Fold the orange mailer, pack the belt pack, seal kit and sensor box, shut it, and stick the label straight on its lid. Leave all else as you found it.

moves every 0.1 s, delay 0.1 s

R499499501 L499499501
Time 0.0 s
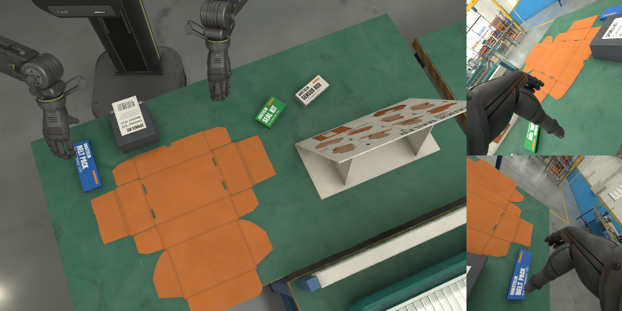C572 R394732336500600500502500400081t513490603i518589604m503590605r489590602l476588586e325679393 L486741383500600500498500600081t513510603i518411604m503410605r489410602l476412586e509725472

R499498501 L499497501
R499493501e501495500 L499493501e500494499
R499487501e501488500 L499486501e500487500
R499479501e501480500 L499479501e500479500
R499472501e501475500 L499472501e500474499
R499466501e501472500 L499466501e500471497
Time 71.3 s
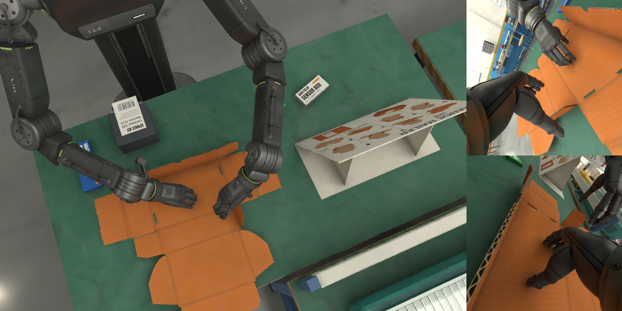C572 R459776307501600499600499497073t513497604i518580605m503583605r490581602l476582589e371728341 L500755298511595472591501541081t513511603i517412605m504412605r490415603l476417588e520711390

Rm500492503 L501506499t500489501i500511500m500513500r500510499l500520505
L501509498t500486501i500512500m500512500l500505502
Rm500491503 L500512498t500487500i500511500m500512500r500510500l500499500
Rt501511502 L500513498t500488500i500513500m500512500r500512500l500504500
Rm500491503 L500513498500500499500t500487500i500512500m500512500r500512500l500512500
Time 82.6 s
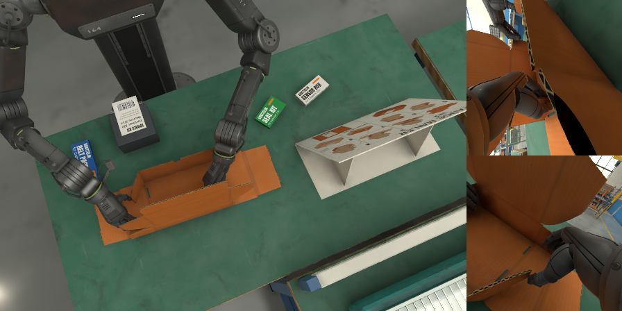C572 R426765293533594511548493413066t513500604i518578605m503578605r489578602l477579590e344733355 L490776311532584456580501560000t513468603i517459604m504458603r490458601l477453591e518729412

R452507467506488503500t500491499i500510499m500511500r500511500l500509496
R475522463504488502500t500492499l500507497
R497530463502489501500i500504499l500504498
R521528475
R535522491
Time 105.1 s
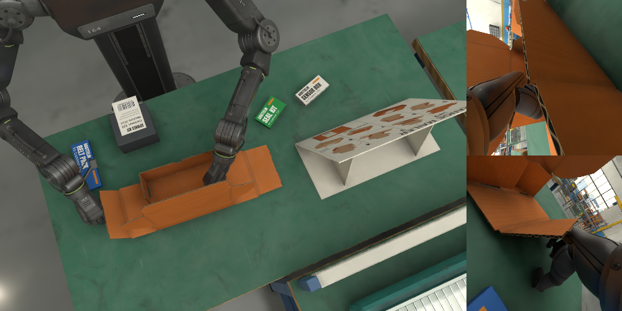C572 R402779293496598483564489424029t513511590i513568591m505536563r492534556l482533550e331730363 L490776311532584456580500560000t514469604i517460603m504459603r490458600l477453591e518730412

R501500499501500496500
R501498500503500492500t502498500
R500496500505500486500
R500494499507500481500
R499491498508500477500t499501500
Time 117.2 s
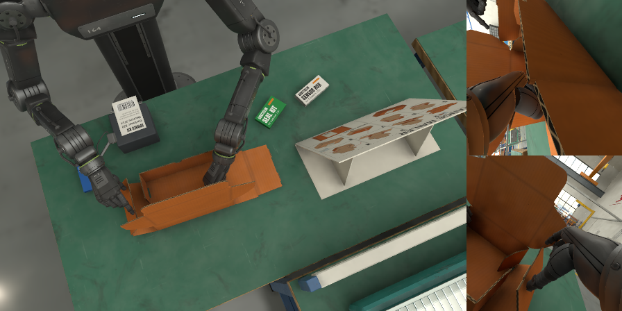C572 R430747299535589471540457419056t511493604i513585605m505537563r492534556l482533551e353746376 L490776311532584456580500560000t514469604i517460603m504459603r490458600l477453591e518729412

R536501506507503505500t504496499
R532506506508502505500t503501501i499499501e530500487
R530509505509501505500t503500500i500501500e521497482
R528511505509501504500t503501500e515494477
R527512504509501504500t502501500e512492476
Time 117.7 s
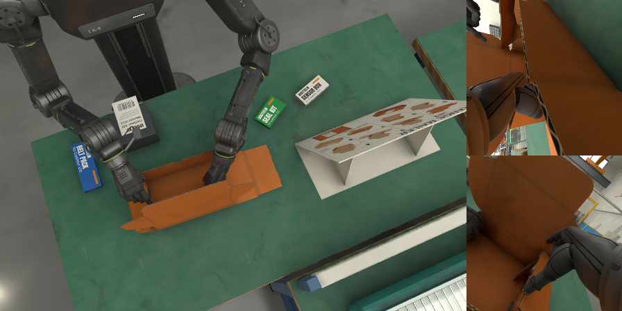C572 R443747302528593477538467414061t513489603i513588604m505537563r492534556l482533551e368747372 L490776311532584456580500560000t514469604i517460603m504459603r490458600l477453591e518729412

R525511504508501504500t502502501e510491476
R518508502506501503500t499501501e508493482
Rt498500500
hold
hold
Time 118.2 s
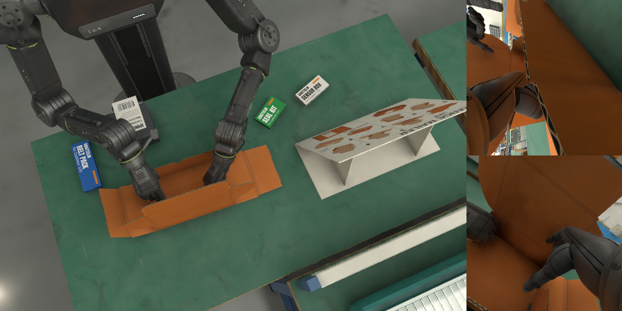C572 R451750305523596485538477411061t514490603i513589604m505537563r492534556l482533551e372744365 L490776311532584456580500560000t514469604i517460603m504459603r490458600l477453591e518730412

Rt499500500
hold
hold
hold
R500502498
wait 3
R500501498
Rm500500503
Ri502500500m499504519r500498510l501499503
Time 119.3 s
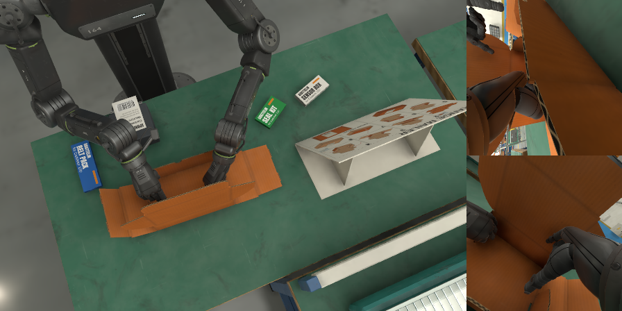C572 R451751305523596486538477410061t513489603i513589604m505537563r492534556l482533551e372744364 L490776311532584456580500560000t514469604i517460603m504459603r490458600l477453591e518730412

Ri504500500m498524536r499506531l501500521
Ri504500500m499544536r497535545l498520538
Rm499543522r498558533l492549532
Rm500527507l493553513
Rm500515500r501521500l497532498
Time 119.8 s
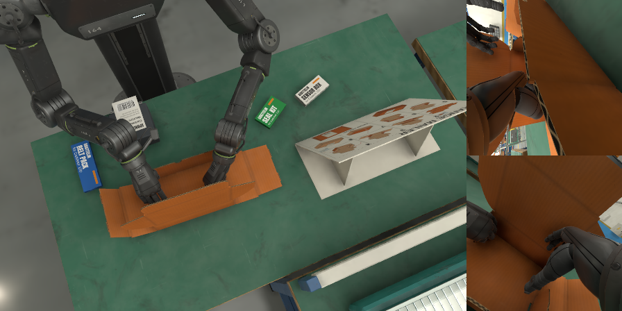C572 R451751305523596486538477410081t513490603i517589604m503579606r489575604l478564592e371744364 L490776311532584456580500560000t514469604i517460603m504459603r490458600l477453591e518730412

Rr500508499l501512496
Rl501505497
hold
R500501498t500502501i500498501m500498500r500498500l500501499
R489496495500501498500t500501500i500499501m500499500r500498500
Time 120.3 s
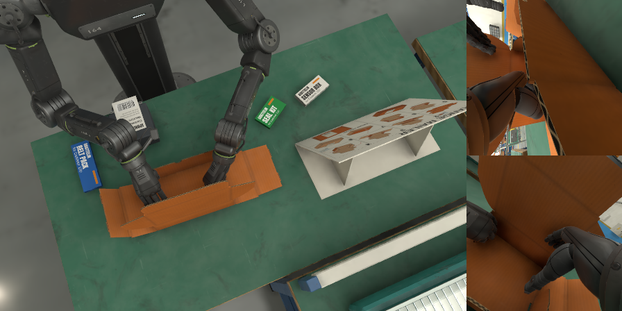C572 R451751305523596486538477410081t513490603i517589604m503589605r489590603l477588586e371744364 L490776311532584456580500560000t514469604i517460603m504459603r490458600l477453591e518730412

R475490492498501496500i500497501m500498500
R457484487497501493500t500503501i500496501r500498500l500499501
R444480484497502491500t500509503i500494502m500497501r500496500l500498502
R436481481499502490500t500503501i500501499m500497500r500498500l500499501
R431486479502502490500t500509502i500499500m500496500r500498500l500498501
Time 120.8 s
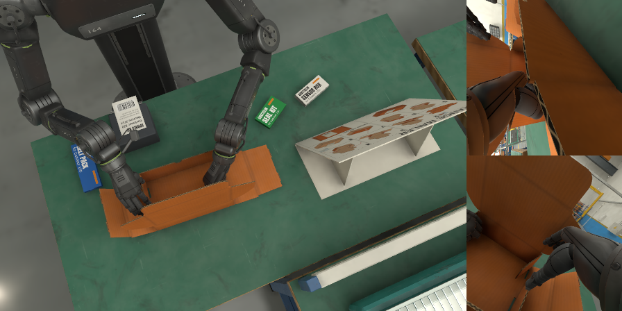C572 R441746302529594483536473411078t513494605i517582607m503587605r489586603l477586587e362744365 L490776311532584456580501560000t514469604i517460603m504459603r490458600l477453591e518730412

R430495476507502491500t500498499i500505498m500500499r500500499l500501500
R429503474511502491500t500501500i500505499m500499500r500498500l500498501
R431509474513503491500t500508501i500501500m500497500
R435514475514503491500t500498499i500502499m500498500r500499500
R454526481513504491500t500503500m500498500
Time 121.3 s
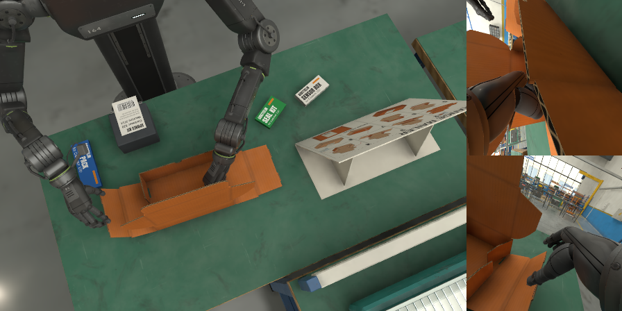C572 R412744292542591492529478407069t513501606i517582606m504582605r490584602l477582589e340738368 L490776311532584456580500560000t514469604i517460603m504459603r490458600l477453591e518730412

R476541488511505491500t500494498i501505498m500501500
R498554496509507491500t500496499i501502499
R513561503507507492500i500502499
R523552507505507493500i500501499
R529537509502506495500i500503498
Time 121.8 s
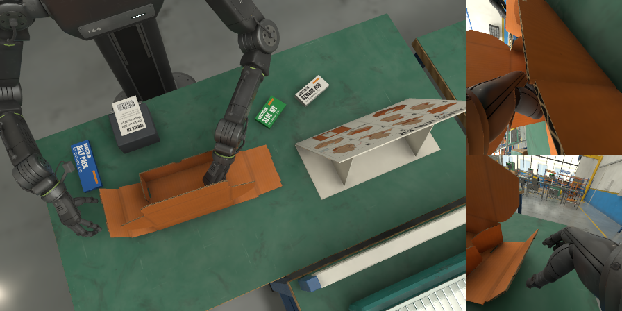C572 R405761290552585501521488403073t512496604i517580607m504583605r490583602l477582589e336738373 L490776311532584456580500560000t514469604i517460603m504459603r490458600l477453591e518730412

R529517509499503498500i500503498
R527502507496500501500i500504498
R522492506493498504500
R519487505492496506500t500499500r500501500l499502499
R517486504491496507500
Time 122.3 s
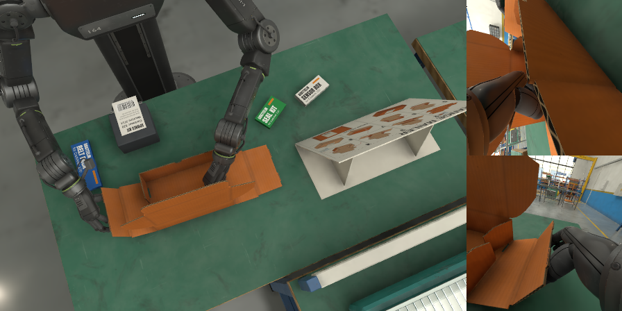C572 R415766293553585496518484403073t512496604i517580607m504583605r490583602l477582589e344743378 L490776311532584456580500560000t514469604i517460603m504459603r490458600l477453591e518730412

R516486503491496507500t500498500i500505498m500501500r500501500
R515489503491496506500t501498500
R515492504491496505500t501498500i501507498m500502500r500501500l500503499
R515494504490496504500
R515495504490496504500t501499500i501508497m500502500r500502500l500503499
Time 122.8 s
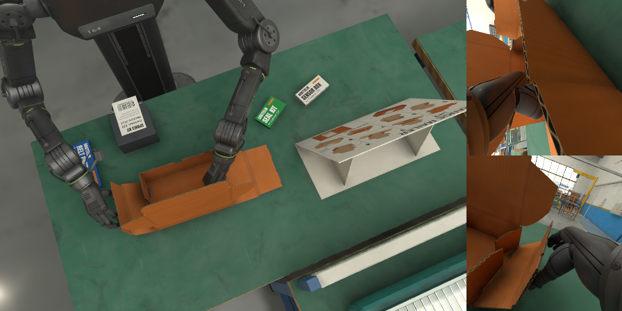C572 R420761295547588488525474407078t512493604i517582606m504584605r489585602l476583588e347744378 L490776311532584456580500560000t514469604i517460603m504459603r490458600l477453591e518730412

R515496504489496504500
R515496504489496504500t502499499i501507497
R517496504491495504500m500501500r500501500l500501499
R518496504492494504500t501498499i501507497m500501500r500501500l500502499
R520496504493493504500m500501500r500501500
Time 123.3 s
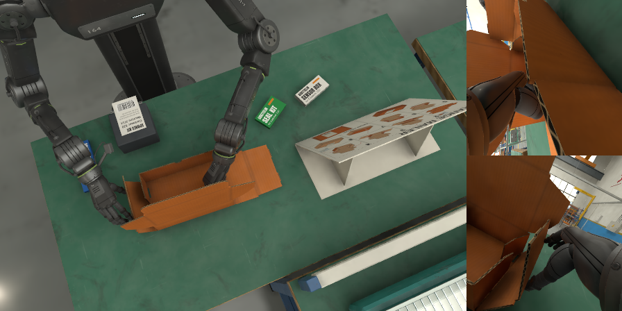C572 R425758297543588479532463413081t513492604i517586605m503586605r489587602l477584588e349745379 L490776311532584456580500560000t514469604i517460603m504459603r490458600l477453591e518730412

R521496504494492505500t500500501i501504497r500499500
R520497504495492505500t500500501i502505497m500501500r500501500l500502499
R519499504496492505500t500501501i502504498r500501500l500501500
R517500504497492504500t500499500i502506497m500502500r500502500l500501499
R515501503498492504500i501506497m500502500r500502500l500501499
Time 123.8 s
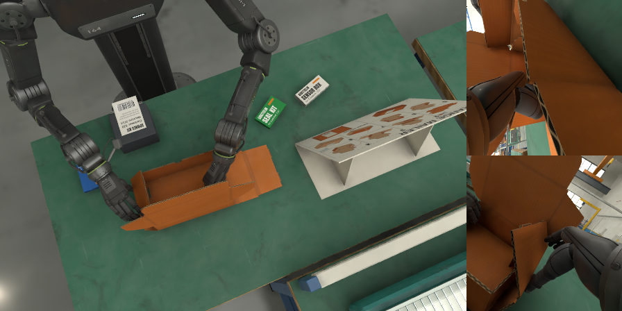C572 R432757299540588476543459420081t513491604i518589604m503587605r489588602l477586587e351746377 L490776311532584456580500560000t514469604i517460603m504459603r490458600l477453591e518730412

R514502503498492504500i501506497
R513502502498492504500i501505497
R511502501i502505497
hold
R504501499i502503498
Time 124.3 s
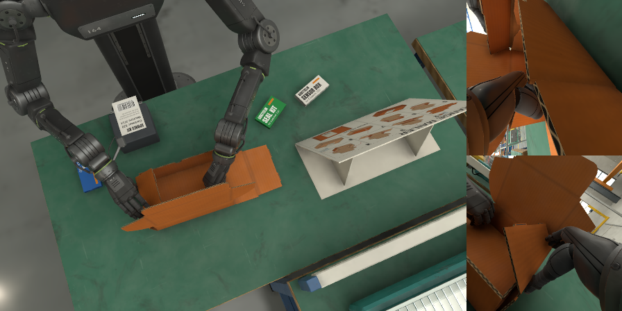C572 R437757301538590477551459425081t513490603i517592603m503589605r489590602l477587586e351744373 L490776311532584456580500560000t514469604i517460603m504459603r490458600l477453591e518730412

Ri502503498
Ri502502498
hold
Rt501502501i501499500m500499500r500499500l500499501
R503502498499495502500t500506502i500496502m500498500r500498500
R504502499496490503500t501514504i499491503m500496501r500497500l500498501
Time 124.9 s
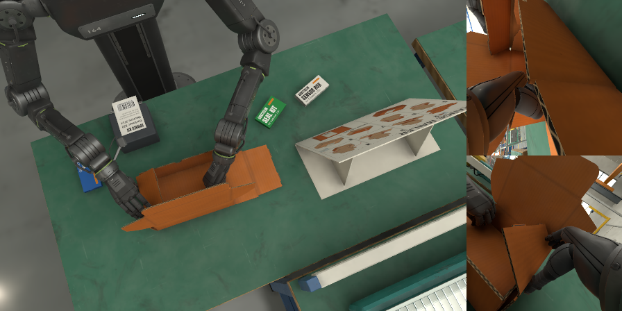C572 R437757301538590477552459426081t512489603i518591603m503589605r489590602l476588586e351744373 L490776311532584456580500560000t514469604i517460603m504459603r490458600l477453591e518730412

R505502499494485505500t501526504i499485504m500492501
R505502498493483505500t502532501i500480504m500490500r500496500l500498501
R505503498493481506500t502529500i500482503m500491500
R506503498492481506500t503522498i500486501m500493500r500495500l500497502
R506504498492481507500t503515496i500488499m500494499r500497500
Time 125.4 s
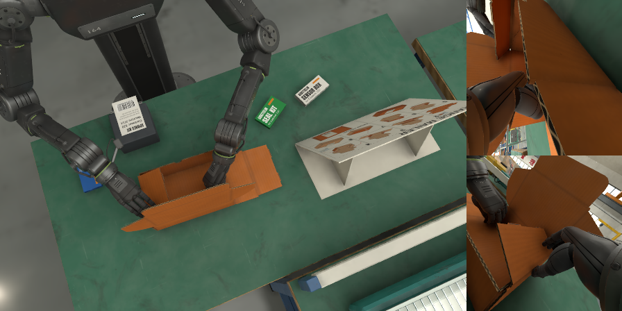C572 R438757301537590477567457439048t510516607i517575608m504578606r489584602l476585587e346740365 L490776311532584456580500560000t513469604i517460603m504459603r490458600l477453591e518730412

R506504497492481507500t504508497i500494499m500497499
R507504497492481507500t504503498i501498499m500500499r500499500l500498501
R507504496492481507500t503498499i501498499m500497500r500492500l500494502
R507504497492482506500t502488499i501504498m500500501l500494503
R505505496493483506500t502491500i501502499m500497501r500491500l500495502
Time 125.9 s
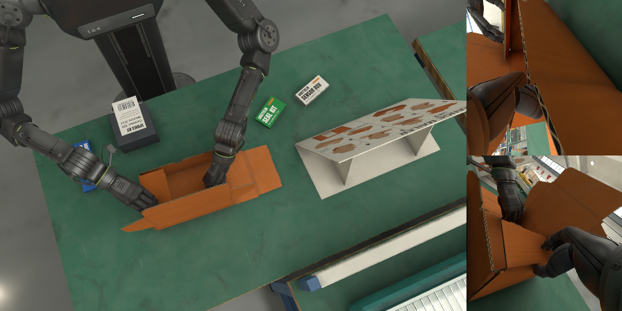C572 R440758301535590475583458464040t511518605i517568607m504573605r489579602l476580590e341731355 L490776311532584456580500560000t513469604i517460603m504459603r490458600l477453591e518729412

R504505496493484505500t502486499i501508499m500504500r500501500l501499501
R503504496494484504500t501495500i501503500m500500499r500499500l501498500
R502503496494485504500t500496500i501505500m500503500r500502500l501500500
R502503496495485503500t500501500i501501500m499500500r500499500l500501500
R502503496495485503500i500499500m499500500
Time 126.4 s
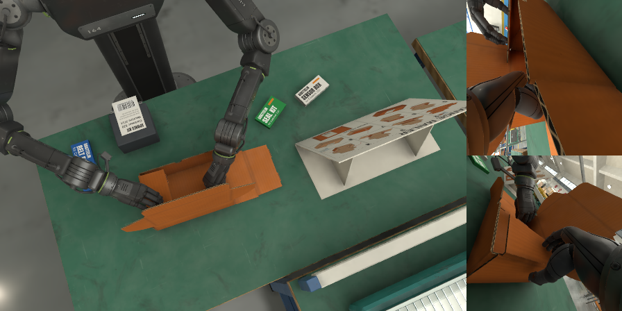C572 R441759300535590474591461485057t513505604i517574605m504573605r489574602l478574592e340723346 L490776311532584456580500560000t513469604i517460603m504459603r490458600l477453591e518730412

R503504496495485503500t500501500m500499500l499500500
R503504496495486504500t500503500i500497500m501499500
R503503497495488504500t500501500
R502502497496490503500t500504500i501497501m500499500
R502503497496492503500t499500500r500499500l500499500
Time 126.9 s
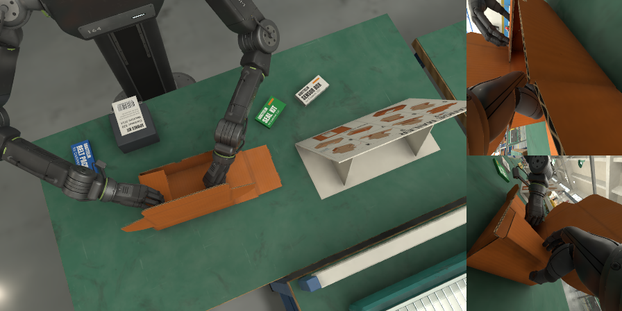C572 R442759299536590475593464505055t513507605i517575605m503573605r489573602l477575592e341719342 L490776311532584456580500560000t513469604i517460603m504459603r490458600l477453591e518730412

R502503497496492504500i501497500
R502503497496493504500t500499500i501499500r500499500
R501503497497493504500t500502500i501500500
R501503497497493504500t500507500i500498501m500498500r500499500
R502503497497493504500t501512499i500495500m500497499
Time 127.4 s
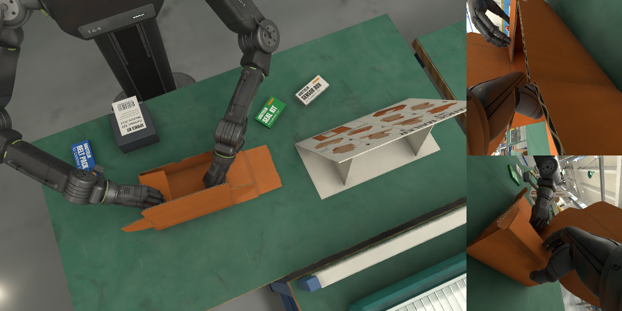C572 R442760298535590473593469519053t513508605i517574605m503572605r490572602l477574592e343718340 L490776311532584456580500560000t513469604i517460603m504459603r490458600l477453591e518730412

R502503497496493504500t500498500i500496500m500499500
Rm500501500
hold
R501502498500498501500i501497500
Ri501496500
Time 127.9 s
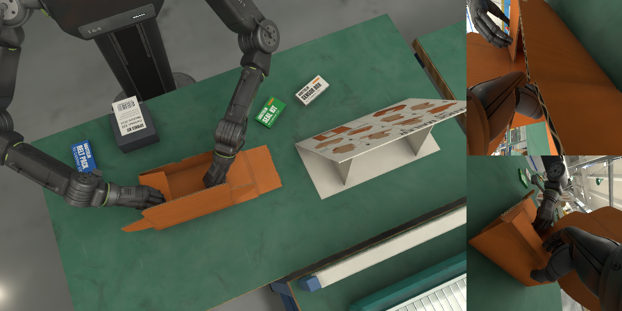C572 R442760298534590472593474527050t513509605i517573605m503571605r490572602l477574592e344718339 L490776311532584456580500560000t513469604i517460603m504459603r490458600l477453591e518730412

hold
hold
R503505500496500504500t500501500m500499500r500499500l500499500
R506510501493501508500t500504500i501498500r500498500l500498500
R508513502490501512500t501512499i500494500m500497500
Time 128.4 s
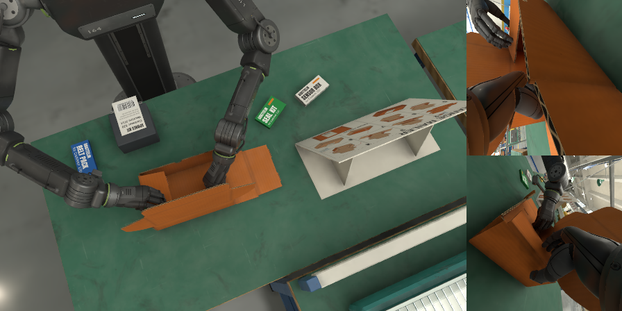C572 R442760298533590472593475528051t512508605i517572605m503571605r490571602l477573592e345718339 L490776311532584456580500560000t513469604i517460603m504459603r490458600l477453591e518730412

R509514501488501513500t501510499i500496500r500495500l500496500
R507514500488501514500i500496500m500496500r500495500l500495500
R506514500488501513500t501507500i500496500m500496500r500493500l500494500
R505515499489500514500t501509499m500496500l500495500
R504515499489500513500t502512499i500496500m500497500r500496500
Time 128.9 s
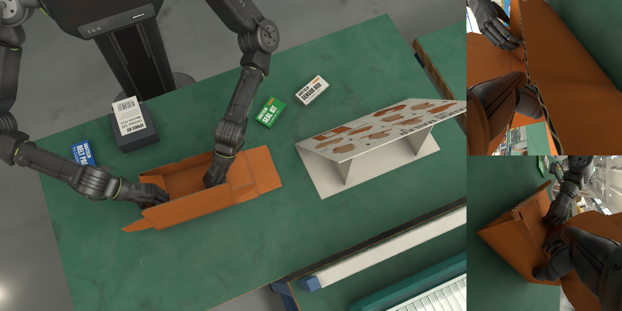C572 R444764298520589460595492529041t512514604i517567605m503567605r490566602l477567592e348717337 L490776311532584456580500560000t513469604i517460603m504459603r490458600l477453591e518729412

R501515498491500512500t502514498i500496500m500497500l500497500
R499514498493500510500t502515497i500496499m500497499r500498500
R497514498494500508500t503517497i500496499m500496499r500497500l500497500
R497513498495499507500t503517496i500496499m500496499
R496512498497499504500t503516497i500495500
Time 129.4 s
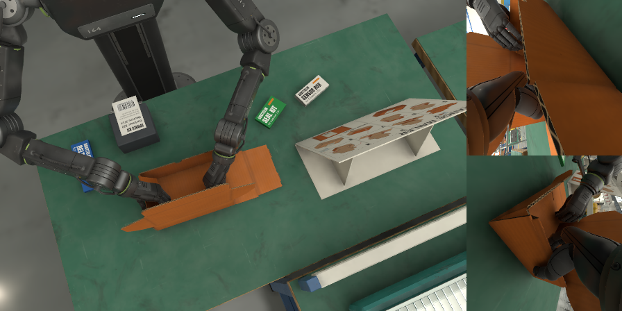C572 R443769297505585447595512529031t511518604i517561604m503561604r490560602l477562592e351719337 L490776311532584456580500560000t513469604i517460603m504459603r490458600l477453591e518729412

R496511497500500500500t504515497i501494500m500498500
R496510497501500497500t505515496i501493499
R496509497502500495500t505515496i501492499
R496507497502500493500t504517495i500489498m500496499r500497500l500497500e490498503
R496505497503500491500m500495499
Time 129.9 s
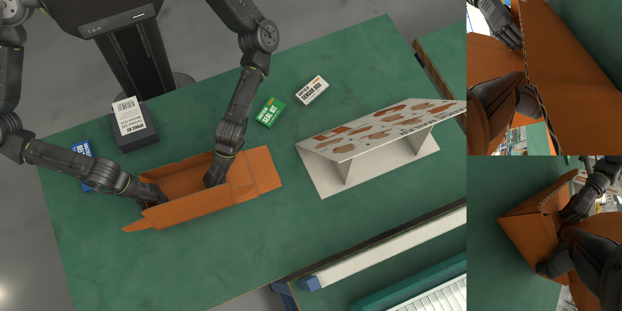C572 R441770297506584446595513529022t512524603i517560605m503558604r490558602l477560592e350719337 L490776311532584456580500560000t513469604i517460603m504459603r490458600l477453591e518730412

R496504497504500490500t504517495i500488497m500494499r500497500l500497500
R496504497504500489500t505518495i500487497m500494499r500498500l500497500
R496503497504500489500t506518494i500486496m500492498r500498500
R496502497504500489500t506518493i500484496m500490497r500495498l501498500
R496502497t507519493i500483495r500494498l501498500
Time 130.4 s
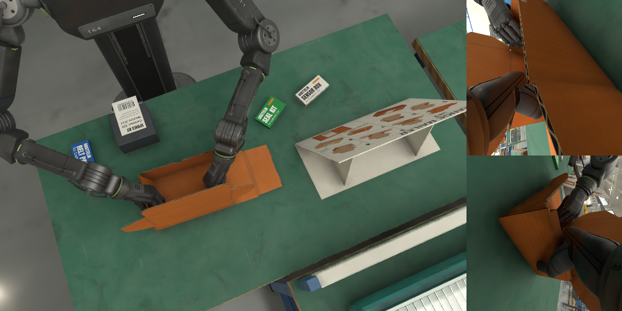C572 R440771297517584449595499530017t511529602i517559605m503558605r490556603l476556592e346718339 L490776311532584456580500560000t513469604i517460603m504459603r490458600l477453591e518729412

Rt507519493i500482495m501489496
Rt507520492i499482494m501488495
Rt508521491i499481494m501487495r501494498l500499500
Rt508522490i499480493r501493498l500498500
hold
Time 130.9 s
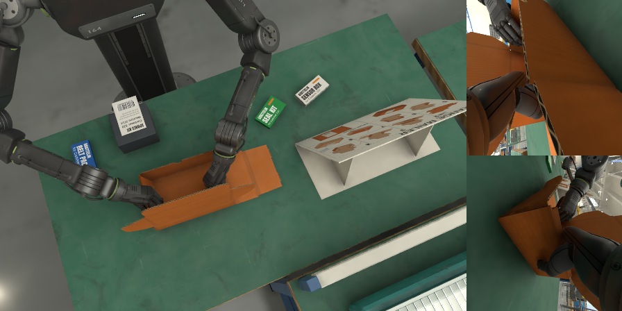C572 R440771297522584451595492530014t511531602i517557605m504557605r489556602l477554592e344717339 L490776311532584456580500560000t513469604i517460603m504459603r490458600l477453591e518729412

hold
R500502499499501504500m500487494l500497499
R502503499498501508500t507516494i499486496m500490496r500495498l500498499
R504504500497500512500t502506498i500495499m500497499r500498500l500499500
R505504500496500514500t500499500i500501500m500501500r500501500l500502501
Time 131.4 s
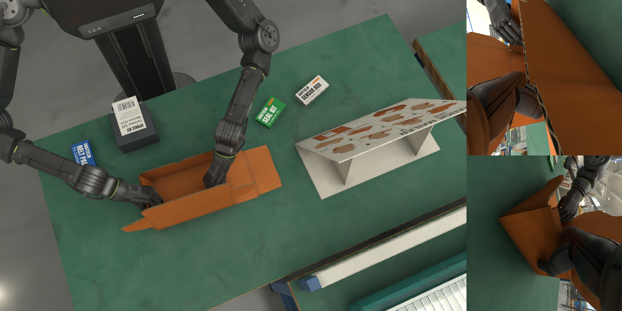C572 R440771297519584450595496530013t511531602i517556605m504556605r490555602l477552592e345717339 L490776311532584456580500560000t513469604i517460603m504459603r490458600l477453591e518729412

R506505500496500515500i500501500m500502500r500502500l500503501
R506505500496501515500t501500500i500502500m500502500r500503500l500503500
R505504499497501511500t501500500i500502500m500503500r500504500l500503500
Rt501499499i500503500m500504500r500504500l500504500
hold
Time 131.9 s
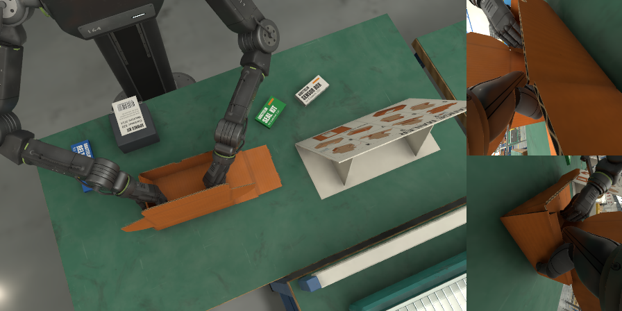C572 R441771297504584445595515529022t510525603i517561606m504559605r490558602l477556592e350718337 L490776311532584456580500560000t513469604i517460603m504459603r490458600l477453591e518729412

R502502499500500502500m500501500
Rt500502499i501500499m500499500
Rt500502500
Rt502495502m499498500r500497500l500497499
R502503498500500500500i500501500m499495500r500494500
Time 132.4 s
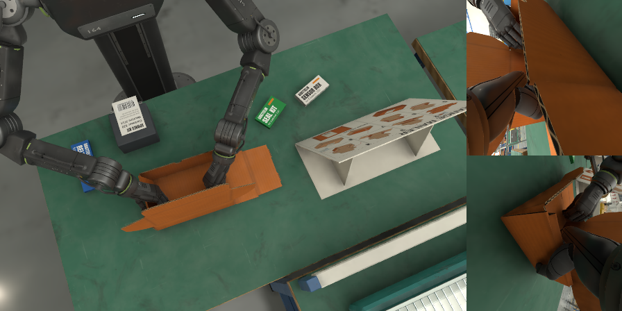C572 R441772297502583445594517529025t511524602i518563605m504561605r490560602l477559592e351718337 L490776311532584456580500560000t513469604i517460603m504459603r490458600l477453591e518729412

R501503498l500495500
R500504498500500499500t501506499i500498500m500500499r500499500l500502500
R499504498501500498500t502520495i500491499m500498499
R498503497502501495500t503529489i499485497m500494497
R498502497503501492500t503525490i499484496m500491497
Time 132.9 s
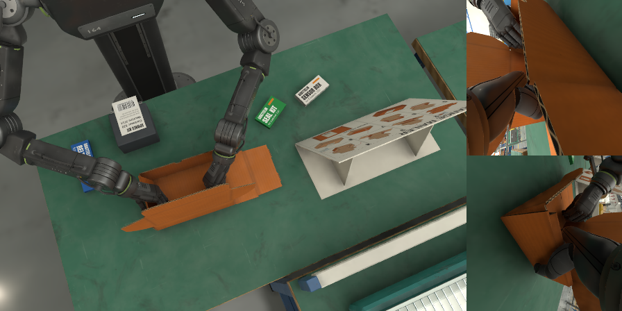C572 R441772297503584445594516530023t512525603i518562605m503559605r490556602l477557592e351718337 L490776311532584456580500560000t513469604i517460603m504459603r490458600l477453591e518729412

R498500498503501489500t503523490i499484496m501490497r500499500l500499500
R499498498503500488500i500485496m501490497r500498500l500498500
R498498498504500487500t503522490i500486496r500497500l500497500
R498497497504500487500t503522490i500486496m500490497r500497500l499497500
R497497498504500486500t503523490i499486496m500489497r500494498
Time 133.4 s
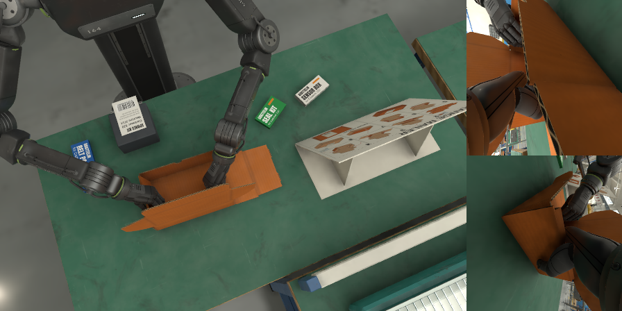C572 R440772296514585449595502530013t512531602i518556604m504556605r490555603l477556592e346718338 L490776311532584457580500560000t513469604i517460603m504459603r490458600l477453591e518729412

R497497498504500487500i499486495m500489496l500498500
Ri499485495m500488495r501493498l500498500
R499498497t504523489m500488495
R499498497500500497500
hold
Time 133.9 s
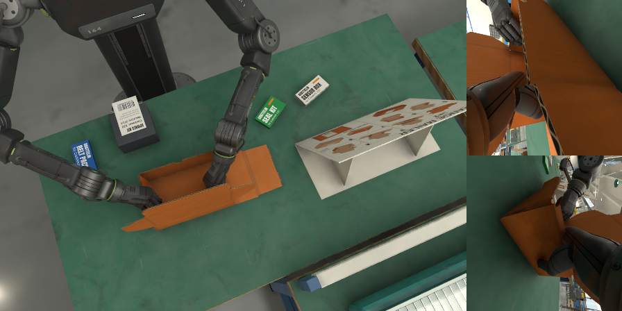C572 R440771297526584453595488530010t511532602i517554604m504554605r490555603l477555592e343717339 L490776311532584456580500560000t513469604i517460603m504459603r490458600l477453591e518729412

hold
hold
R499500499498500505500t503520491i500490496m500491496l500497499
R498502498496500512500t503515494i500492498m500493497r500494498
R498504498495500517500t502512496i500494498r500495498
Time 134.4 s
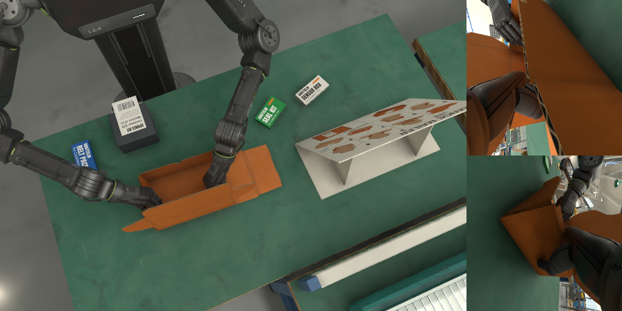C572 R439771296524584452595490530010t511532602i517554604m504554605r490555603l477554592e343717339 L490776311532584456580500560000t513469604i517460603m504459603r490458600l477453591e518729412

R498505498494501519500t501509497i500495498l500499500
R498507498495501515500t501506498i500495498
R497509498t501504499i500496499m500494498r500497499
R497510497t501503499r500498499
R497512497t501502500i500497500
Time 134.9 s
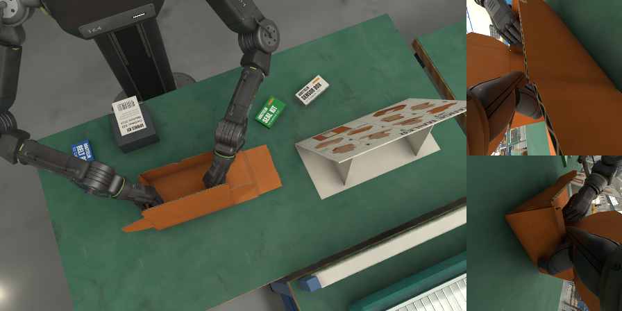C572 R439772296509584446595509530009t511533602i517555604m503554605r489553602l477553592e347717338 L490776311532584456580501560000t513469604i517460604m504459603r490458600l477453591e518729412

R497514497
R497514497t501501500m500495499r500499500
R496515497i500498499m500496499
R496516497t502504499m500498500
Rt502504499i500499500 L502517500502500500500
